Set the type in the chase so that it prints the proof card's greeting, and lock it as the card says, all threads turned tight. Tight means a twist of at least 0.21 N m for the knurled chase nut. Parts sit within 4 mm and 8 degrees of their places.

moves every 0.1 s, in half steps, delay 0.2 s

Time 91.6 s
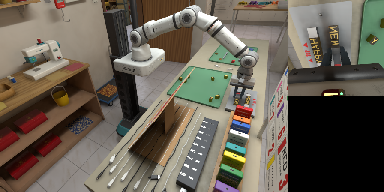C536 R622656438500600500415500552021e558550487

R498508497
R498504497
hold
hold
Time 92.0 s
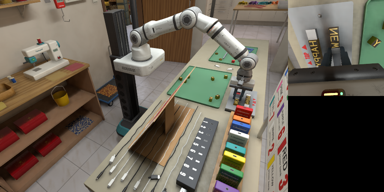C536 R622658437500600500415500552021e558552487

hold
R499498498500500500513
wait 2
R498500501
hold
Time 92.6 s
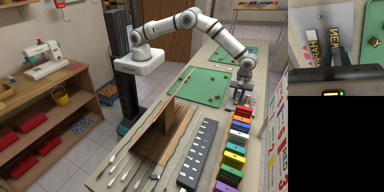C536 R622658437500600500415500552025e558552486

hold
R498490501
R495476503
R480464510500486500500
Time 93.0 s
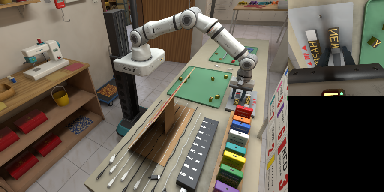C536 R622658437500600500415500552034e558552486

R458462520500462500500
R439468527500438500500
R426482532498420501500
R424498533498414501500
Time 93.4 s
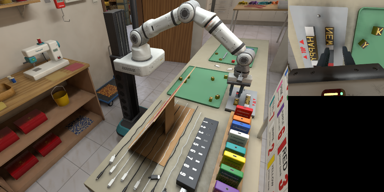C536 R616651440501600500407500537034e555544488

R429510533501416502500
R445518526501432502500
R469522514501454502500
R487516505500474500500
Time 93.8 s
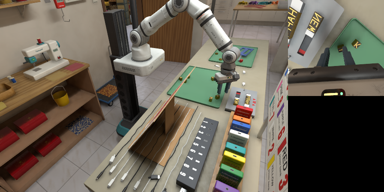C536 R601651446501600500402501479034e548531491

R497508502
hold
hold
R500500500
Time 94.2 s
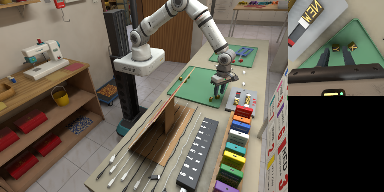C536 R599654447501600500407501464034e547530491

R500502500
R500510500
R502520499
R501526497
R499526498501500502500
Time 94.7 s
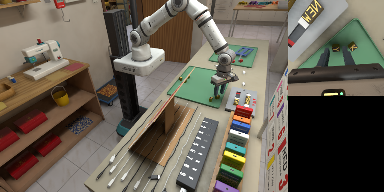C536 R599655447501600500407501464034e548531490

R498516501
hold
hold
R500500500500500500482
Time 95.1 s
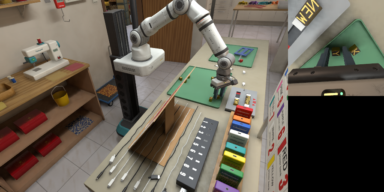C536 R599660447500600500407500464034e549534489

hold
hold
hold
hold
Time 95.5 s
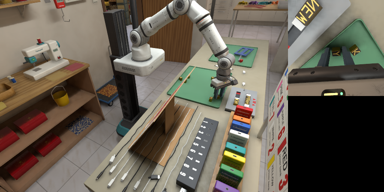C536 R599660447500600500407500464027e549534489

hold
hold
R500500500500500500494
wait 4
R500488500
R502474499500498500500
R508460498500484500500
R514456496500464500500
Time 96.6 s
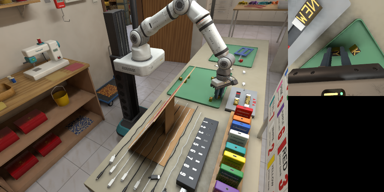C536 R599659447500600501407500464021e549534489

R520460495500442500500
R525470495500428500500
R529478494500420500500
R533484492498418501500
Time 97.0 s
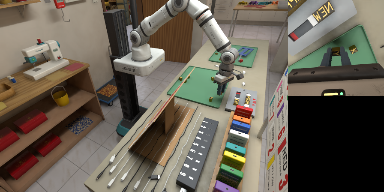C536 R601651446500600500418500443021e548531491

R534488491497416499500
R535492493500416500500
R535496493500418500500
R537498492500418500500
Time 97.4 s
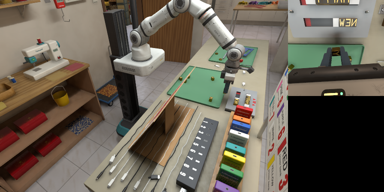C536 R608648445500600500462500407021e550533492

R536500490500418500500
R536502490500416500500
R535506493500416500500
R535506493499418498500
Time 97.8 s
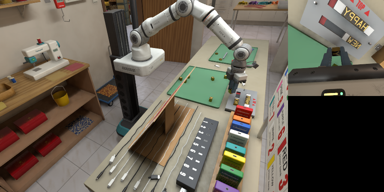C536 R616647443500600500520500402021e554538491

R531508493499426498500
R524512493500436500500
R514512496498454501500
R506510499500472500500
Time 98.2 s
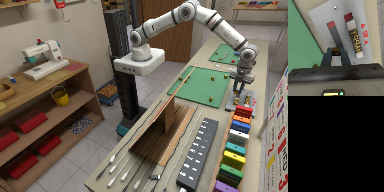C536 R623649442500600500570500429021e557545490

R500502500499486498500
hold
hold
hold
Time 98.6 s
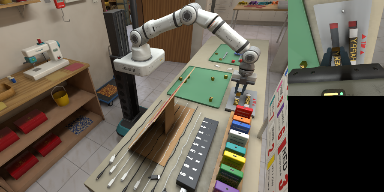C536 R625651441500600500585500447021e559548490

R501510502
R501520502
R498524501
R497518499
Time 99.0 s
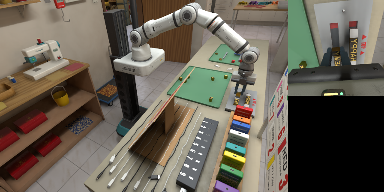C536 R625652441500600500585500448021e559548490

R497514499
R499512498
R498510497
R498508497501500502500
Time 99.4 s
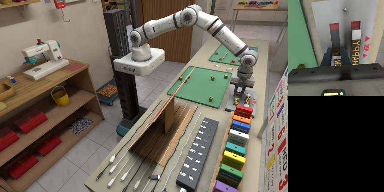C536 R624656441500600500585499448021e559550489

R498504497
hold
R497500499
hold
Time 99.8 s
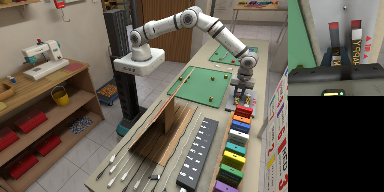C536 R624658441500600500585500448021e560552488

hold
R499500498500500500513
hold
hold
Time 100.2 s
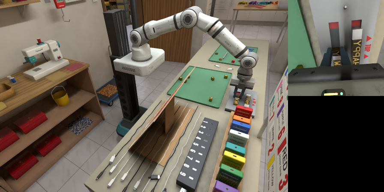C536 R624658441500600500585500448021e560552488

hold
R499496503
R498486504
R497474511500502500500
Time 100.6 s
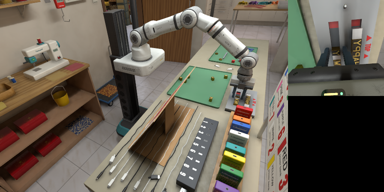C536 R624658440500600500585500448034e560552488

R492464537500514500500
R485460569500528500500
R477472602500542500500
R474486620500552500500
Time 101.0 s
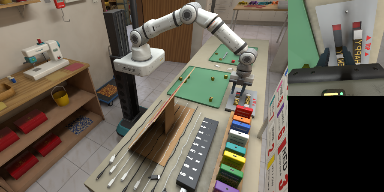C536 R623652445500600500582500442034e559547490

R473498626500558500500
R473500626500560500500
R472500629503560501500
R473502626503560501500
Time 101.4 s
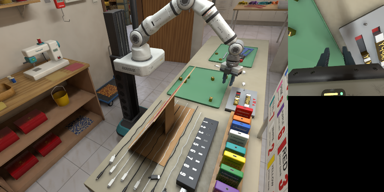C536 R617650469500600499555499417034e556531502

R474508616502554499500
R477514598500548500500
R484518568501534502500
R494518536503522501500
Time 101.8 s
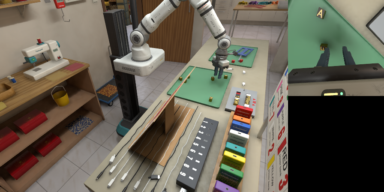C536 R611651494500600500518499402034e555522515

R498514513502510499500
hold
hold
hold
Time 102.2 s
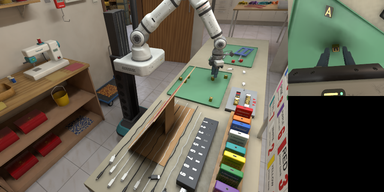C536 R610654501500600500504500400034e556521519

R500510500
R501520502
R501528502
R500526500500502500500
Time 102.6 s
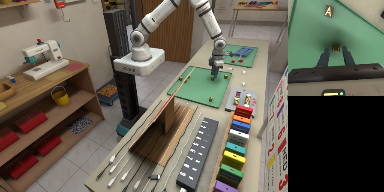C536 R610655501500600500504500400034e556522519

R500516500
hold
hold
R500498500500500500482
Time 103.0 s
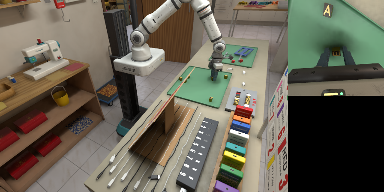C536 R610660501500600500503500400034e559525519

hold
R500500500
hold
hold
hold
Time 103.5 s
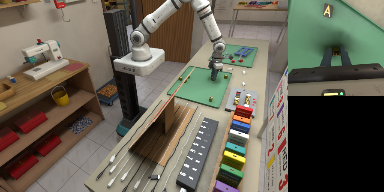C536 R610660501500600500503500400022e559525519

R500500500500500500494
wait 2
R499488498
R501472495500498500500
R506448475500486500500
R514436452500472500500
R523448417500458500500
